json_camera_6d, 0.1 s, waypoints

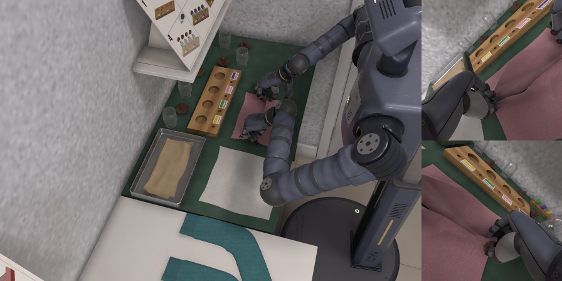R 228 -170 1840, 5 61 79, -96 -18 19, 17, tips 16 31 123, 21 58 125, 4 69 125, -13 61 121, -27 63 109. L 168 -25 1706, 3 61 79, 92 29 -25, 0, tips 15 -37 124, 21 -50 125, 4 -52 124, -13 -47 122, -28 -90 109. Base. Camera 1372, -5 -61 -79
{"right": {"position": [0.228, -0.170, 1.840], "rotation": [-0.260, 0.771, -0.581, -0.965, -0.179, 0.194], "gripper": 0.017, "thumb": [0.016, 0.031, 0.123], "index": [0.021, 0.058, 0.125], "middle": [0.004, 0.069, 0.125], "ring": [-0.013, 0.061, 0.121], "little": [-0.027, 0.063, 0.109]}, "left": {"position": [0.168, -0.025, 1.706], "rotation": [0.384, -0.739, 0.553, 0.923, 0.289, -0.255], "gripper": 0.000, "thumb": [0.015, -0.037, 0.124], "index": [0.021, -0.050, 0.125], "middle": [0.004, -0.052, 0.124], "ring": [-0.013, -0.047, 0.122], "little": [-0.028, -0.090, 0.109]}, "base": [0.000, 0.000, 0.000]}

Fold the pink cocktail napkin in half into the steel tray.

{"right": {"position": [0.229, -0.168, 1.842], "rotation": [-0.262, 0.767, -0.586, -0.964, -0.182, 0.192], "gripper": 0.008, "thumb": [0.016, 0.036, 0.122], "index": [0.021, 0.054, 0.123], "middle": [0.004, 0.065, 0.125], "ring": [-0.013, 0.058, 0.121], "little": [-0.027, 0.060, 0.109]}, "left": {"position": [0.168, -0.025, 1.707], "rotation": [0.383, -0.740, 0.553, 0.923, 0.284, -0.259], "gripper": 0.000, "thumb": [0.016, -0.045, 0.121], "index": [0.020, -0.043, 0.123], "middle": [0.004, -0.052, 0.124], "ring": [-0.013, -0.047, 0.122], "little": [-0.028, -0.090, 0.109]}, "base": [0.000, 0.000, 0.000]}
